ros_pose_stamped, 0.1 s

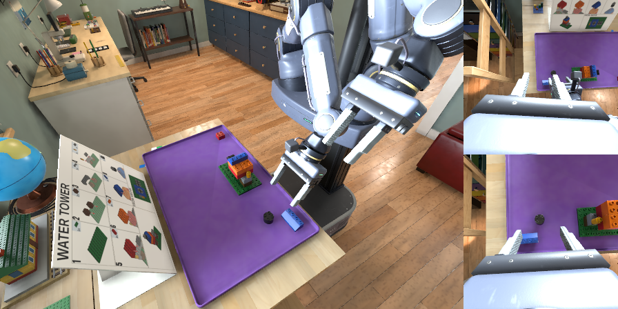R 438 252 108, 54 0 -84, 2 -100 1, 79. L 418 355 342, 58 -7 -82, -12 -99 0, 47. Base. Camera 726 533 625, -31 -66 -69, -87 48 -7
right_pose: {position: {x: 0.4377, y: 0.2524, z: 0.1081}, orientation: {x: 0.960, y: 0.011, z: 0.279, w: 0.004}}
right_gripper: {position: 0.0793}
left_pose: {position: {x: 0.4183, y: 0.3553, z: 0.3420}, orientation: {x: 0.951, y: -0.060, z: 0.304, w: 0.017}}
left_gripper: {position: 0.0474}
base: {forward: 0.0000, left: 0.0000, turn_left: 0.000}

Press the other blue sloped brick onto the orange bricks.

right_pose: {position: {x: 0.4340, y: 0.2916, z: 0.0810}, orientation: {x: 0.959, y: 0.014, z: 0.283, w: -0.001}}
left_pose: {position: {x: 0.4135, y: 0.3811, z: 0.3579}, orientation: {x: 0.951, y: -0.006, z: 0.308, w: 0.001}}
base: {forward: -0.0001, left: 0.0000, turn_left: 0.000}
